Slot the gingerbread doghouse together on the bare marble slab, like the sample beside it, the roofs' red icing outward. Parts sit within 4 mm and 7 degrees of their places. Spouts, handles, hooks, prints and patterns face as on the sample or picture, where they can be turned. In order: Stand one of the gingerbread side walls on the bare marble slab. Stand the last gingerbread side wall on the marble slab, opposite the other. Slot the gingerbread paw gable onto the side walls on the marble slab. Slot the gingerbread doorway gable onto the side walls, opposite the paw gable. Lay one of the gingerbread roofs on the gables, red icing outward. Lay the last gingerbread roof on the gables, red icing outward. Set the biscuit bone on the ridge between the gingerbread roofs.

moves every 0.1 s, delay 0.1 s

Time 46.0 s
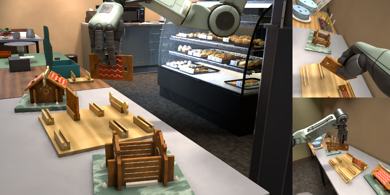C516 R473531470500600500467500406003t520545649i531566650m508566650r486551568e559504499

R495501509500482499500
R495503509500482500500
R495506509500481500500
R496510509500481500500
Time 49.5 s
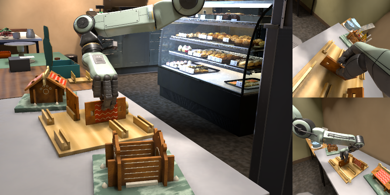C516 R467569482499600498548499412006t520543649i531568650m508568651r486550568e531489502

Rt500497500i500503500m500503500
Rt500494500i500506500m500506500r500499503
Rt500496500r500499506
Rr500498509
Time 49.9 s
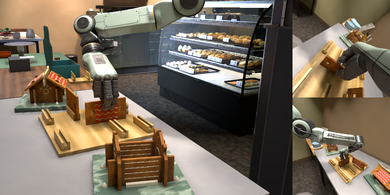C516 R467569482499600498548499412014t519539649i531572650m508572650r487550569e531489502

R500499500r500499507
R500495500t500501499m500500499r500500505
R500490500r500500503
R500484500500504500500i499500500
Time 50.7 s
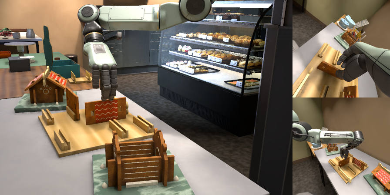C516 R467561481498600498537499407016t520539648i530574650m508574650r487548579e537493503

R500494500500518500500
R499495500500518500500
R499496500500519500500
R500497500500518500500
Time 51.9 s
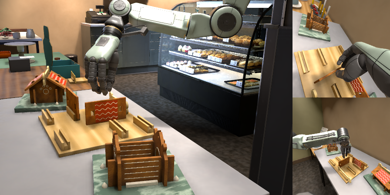C516 R467556482499600500452499412017t519538648i530574650m508575650r487548579e562505502

R500500500500519501500
R500499500500518500500
R500499499500518500500
R500500499500518500500
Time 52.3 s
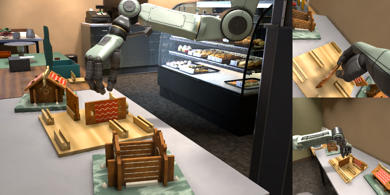C516 R467555481499600500429499430017t519538648i530574650m508575650r487548579e570507500

R500500500500518500500
R499500500500518500500
R499500500500518500500
R500500500500518500500
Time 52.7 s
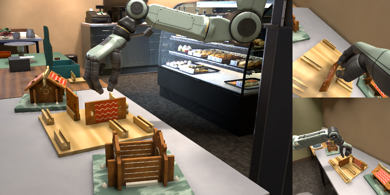C516 R466555481499600500414499449017t519538648i530574650m508575650r487548579e576509499

R500499500501518501500
R500500499501518500500
R500500499500518500500
R499500500500518500500
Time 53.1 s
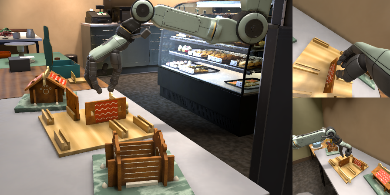C516 R466555481499600501402500478017t519538648i530574650m508575650r487548579e580509498

R499501500500518500500
R500501500500518500500
R500501500500519500500
R500501499500519500500
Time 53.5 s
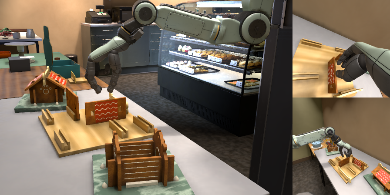C516 R466555481500600501400499507017t519538648i530574650m508575650r487548579e581510497

R500501499500518500500
R499501500500518500500
R499501500500518500500
R499500500500518500500
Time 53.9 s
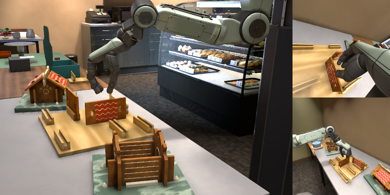C516 R466556481499600500406499535017t519538648i530574650m508575650r487548579e580509495

R500501500500518499500
R500501499500518499500
R499501500500518500500
R500502500500518500500
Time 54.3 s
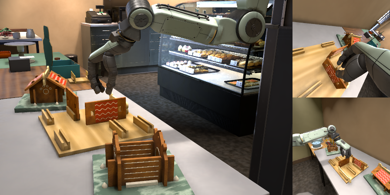C516 R466556481500600500419500559017t519538648i530574650m508575650r487548579e575508493

R500502500500519500500
R500502499500518500500
R499502500500516500500
R499502500500514499500
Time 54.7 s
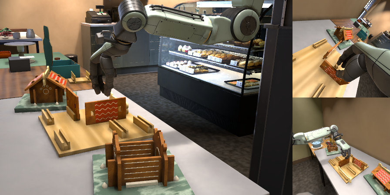C516 R466557481499600500437500577017t519538648i530574650m508575650r487548579e569507490

R499501500500511499500
R500502500500508500500
R500502500500504500500
hold
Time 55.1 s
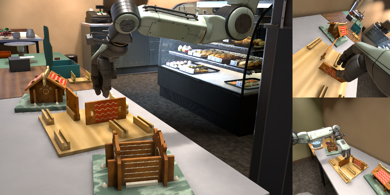C516 R465558481499600500452500588017t519538648i530574650m508575650r487548579e565505487

hold
R500501500500501500500
R500506499
R500511498501500499500t500501500i500498499m500499500
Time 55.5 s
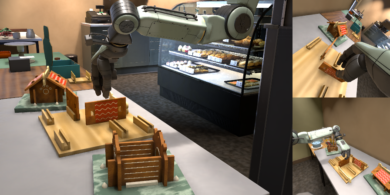C516 R465559481500600500453500588017t519538648i530574650m508575650r487548579e564505487

R500515499m500499500
R499516500t500504499i500497499m500498499r500500499
R500513500t500502500i500498500m500498500r500500501
R500508500t500503501i500497501m500496501
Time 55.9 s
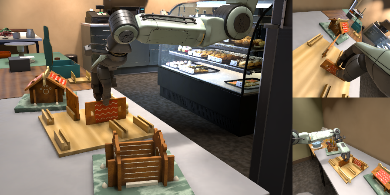C516 R465566481501600501453500588013t520540648i530571649m508573649r487548579e563505487

Rt500502501i500497501r500500501
R500501500t500504500i500496500m500495500
R500501500t500505500i500494500m500494500
Rt500505500i500494500m500494500
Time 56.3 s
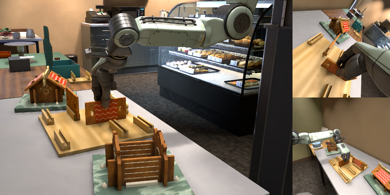C516 R465567481501600500453500588006t520543649i530568650m508568650r487548580e563505487

Rt500501499i500499499m500499499
Rt501506497i499499498m500499498r500500498
R500500500t501510496i499497498m500498497r500500496
R500495500m500496498
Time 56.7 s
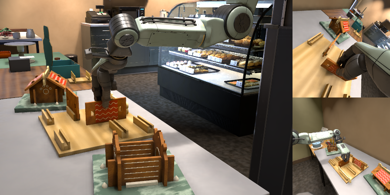C516 R465567481501600500453500588004t520544648i530567650m508567650r487548579e563505487

R501490499r500500496
R502484493498501500500r500500497
R504478486497501499500r500500497
R507476474494502498500r500501497
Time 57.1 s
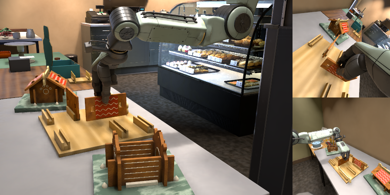C516 R466562479501600498454502589003t520545648i531567650m509567650r487548574e564505487

R510477463492503497500
R512478458491503496500r500501497
R513480456490503496500
R513482455489503496500r500501497
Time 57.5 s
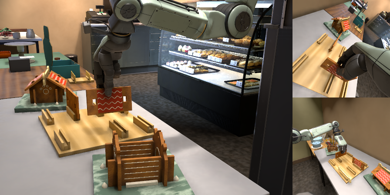C516 R471552462504599487458514590003t520545648i531566650m509567650r487550571e562504483

R513483454489504496500
R514484454489504496500
R513485454489503496500t501508498r500502499
R514487453489503495500
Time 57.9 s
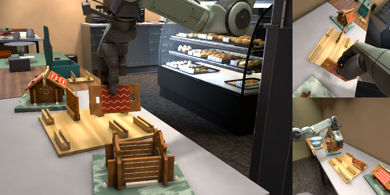C516 R477545441508595471464530588003t520545648i531566650m509567650r487550568e559502477

R514487453488504495500
R514489453488504496500
R514490453488504496500
R515492453487504495500
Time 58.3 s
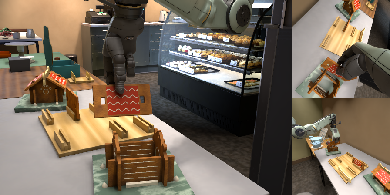C516 R484539420511589455471546584003t520545648i531567650m509567650r487552568e557499471

R515495453487504495500
R515499452486505495500
R515504454485505495500
R515516461485505495500
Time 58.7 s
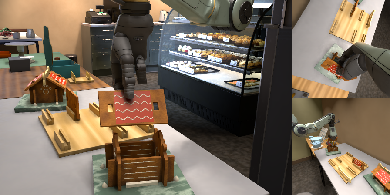C516 R491537398513577438480564575003t520545648i531567650m509567650r487552568e556497466

R513526472486504496500
R508531489490503497500
R502529504495502498500
R499521509
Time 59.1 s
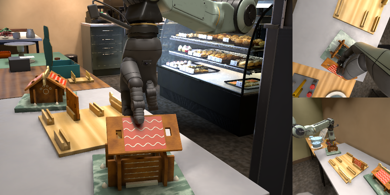C516 R495548388514565426488576564003t520545648i531567650m509567650r487552568e559499468

R499512508
R499505504499500500500
R500502501
hold
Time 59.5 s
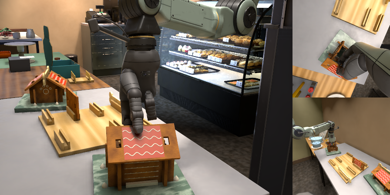C516 R495553391514564424489577563003t520545648i531567650m509567650r487552568e560501470

hold
R500501501
R500503502499501499500
R500505504497501499500
R500506505496500499500
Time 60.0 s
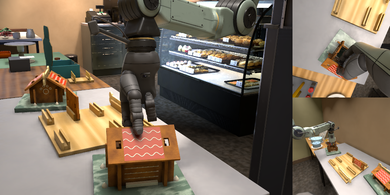C516 R495553391514564424489577563003t520545648i531567650m509567650r487552568e561501471

R499507506496500499500
R499507506497501499500
R500507505497500499500
R499506505
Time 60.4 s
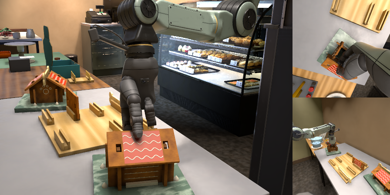C516 R494556394514559421491581558003t520545648i531567650m509567650r487552568e562502474

R499505504498500500500
R500504502
R500501501
hold
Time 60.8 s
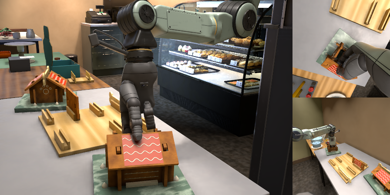C516 R494559395515557419491582556003t520545648i531566650m509567650r487552568e562503476

hold
R500500500t501506499m499497499
R499500501t500502500i500499500m500499500
Rt500499500i500501500m500501500
R500500500
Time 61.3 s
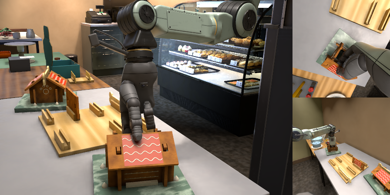C516 R494559395515557419491582556004t520544649i531567650m508567650r487552568e562503476

Ri500501500m500501500
Rt500499500i500501500m500501500
Rt500497500i500503500m500503500
Rt500496500i500504500m500504500
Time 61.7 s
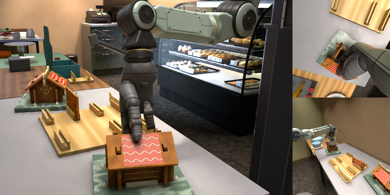C516 R494559395515557419491582556007t520543649i531569650m508569650r487552568e562503476

Rt500498500i500503500m500503500
R500499502i500502500r500498504
R499496506r500499506
R497492512r500499506
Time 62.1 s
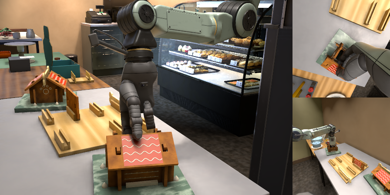C516 R494558396515557419491582556013t519540649i531572650m508572650r487551570e563503476

R495487520500499500500r500499506
R492484529501496501500r500498505
R487483538502493504500t500499500r500498505
R483484542503489506500t500497500i500502500m500502500
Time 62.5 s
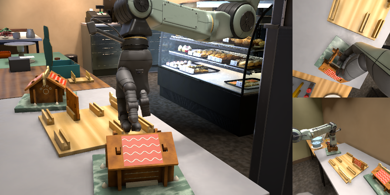C516 R491552406517558420487582556013t520540649i531572650m508572650r487549578e563504479

R481487542504486508500
R480490539504485509500
R480493535505484509500
R480495532505484509500
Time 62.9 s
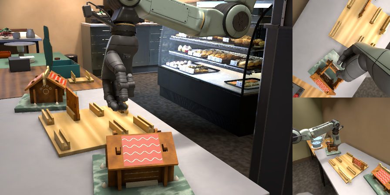C516 R483547425525564428466576556018t519537649i531574650m508574650r487548580e561504484

R481496530504485509500
R482498529504485509500
R482499528505485509500
R482499527505485509500
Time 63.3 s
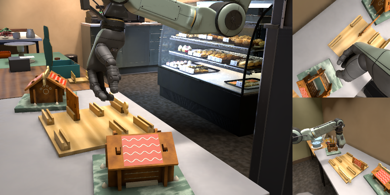C516 R475546439532573439443566549018t519537649i531574650m509574650r487548580e558503487

R483499526505485510500
R483500525504485510500
R484501524504485509500
R484501524505485509500
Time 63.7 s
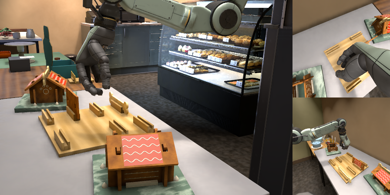C516 R467546451534581452424554537018t519537649i531574650m508574650r487548580e555502489

R484501524505485509500
R484502523504485509500
R484502522504485509500
R485503522505485510500
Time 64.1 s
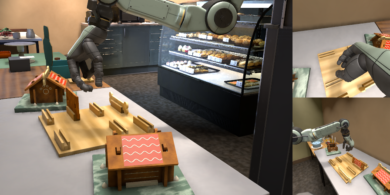C516 R460547461533587464412542523018t519537649i531574650m508574650r487548580e553502492

R485503522505485510500
R485503522504485509500
R485503522504485509500
R485504521504485509500
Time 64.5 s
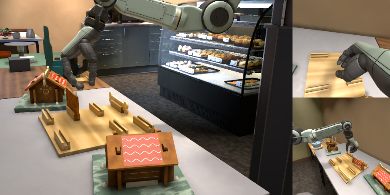C516 R452549472526594478404527501018t519537649i531574650m509574650r487548580e552501495

R485504521504485509500
R486504521504485510500
R486505521505485510500
R486505520505485509500
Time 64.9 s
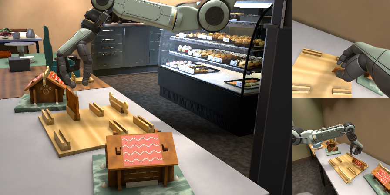C516 R445551482516598490403513479018t519537649i531574650m508574650r487548580e550500498

R486505520504485509500
R488506518503487508500
R490506514503489507500
R493504510502492505500
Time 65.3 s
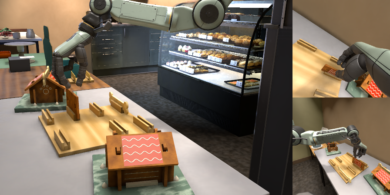C516 R439554491505600498409503459018t519537649i531574650m508574650r487548580e548499502

R496503506502495503500
R498502503501497502500
hold
hold
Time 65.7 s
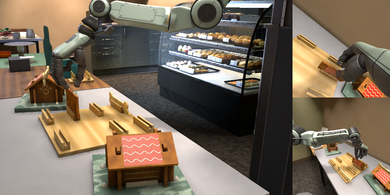C516 R437555493500600500412500453018t519537649i531574650m508574650r487548580e546498503

R500500500
hold
R500503500
R500509500
R501515500t500502500i500499500m500499500
R501518500t500506499i500497499m500497499r500500499
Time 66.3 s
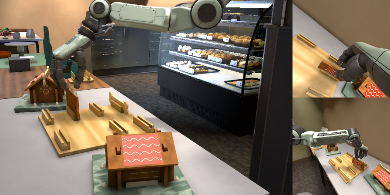C516 R437557493500600500412500453018t519537649i531574650m508574650r487548580e546498503

R500515500501501501500t500502500i500498500m500498500r500500501
R500510500t500504500i500495500m500495500r500500501
R501506500500500500500t500503500m500495500r500500501
Rt500504500i500494500m500495500
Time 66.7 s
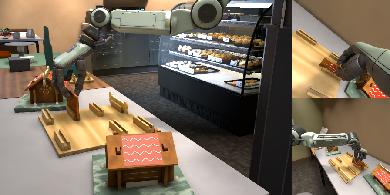C516 R437563493500600501412500453012t519541649i531572650m509572650r487548580e547499503

Rt500504500i500494500m500495500r500500499
R500500500t500502500i500494500m500498500
Rt500502499i499499499
Rt501507497i499498498m499498498r500500497
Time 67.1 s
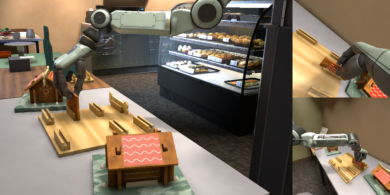C516 R437564493500600500412500453004t520543649i531566651m509567650r487548580e547499503

R500501500r500500496
R500498500t501507498i499496499m500497498
R500493500r500500497
R503487496501498500500r500500497
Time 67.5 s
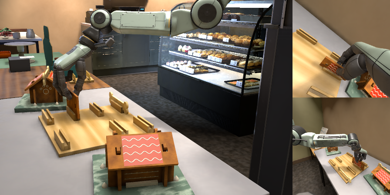C516 R437564493500600500412500453003t520544648i531567650m508567650r487548576e547499503

R507482489502495499500r500500497
R514481478503491498500m499497499r500501497
R521485467504487497500
R525490461505484497500r500501498
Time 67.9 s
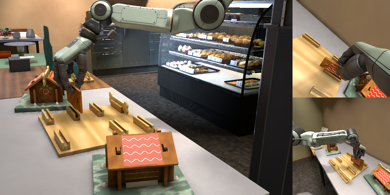C516 R439558490501600502414502449003t520544648i530566650m509567649r487548573e548500501

R526492458506482497500
R527494458506482496500r500501498
R527495458506482496500
R527496458506482496500
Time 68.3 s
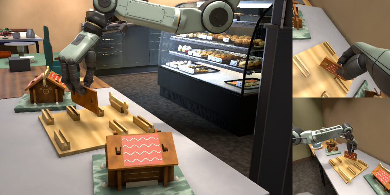C516 R452553471503599513432511428003t520544648i530566650m508567650r487550570e552501496

R528497457506482496500
R528497457505482496500
R527498458505483496500
R527498458506483497500
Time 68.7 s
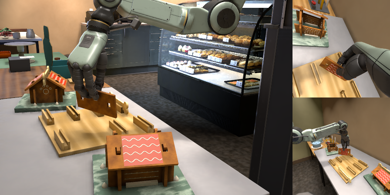C516 R464552453503597523455522413003t520544648i530566650m508567650r487550569e554502489

R528498458506482497500
R528498457505482496500
R527499458505483496500
R527500458505483496500
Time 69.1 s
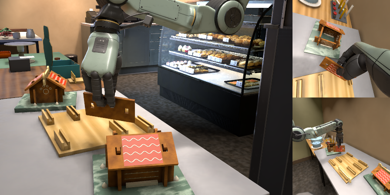C516 R477551435500594533481532407003t520544648i530566650m508567650r487550569e555501481

R527501459506483496500
R524500463505485497500
R521501469503488498500
R515501477502491498500
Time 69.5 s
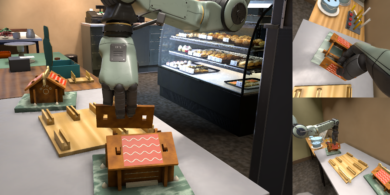C516 R488551418495591541506541409003t520544648i530566650m508567650r487550569e554498470

R510501486502494498500t500506498m500497499
R504500493
R501501497500499500500
R500500500
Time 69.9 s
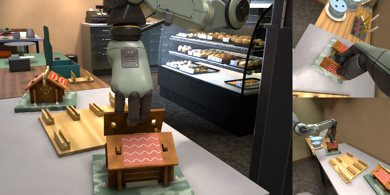C516 R493552410493590543516544411003t519544648i530566650m508567650r487550569e554496466

R500500501499500500500
hold
R500499500
hold
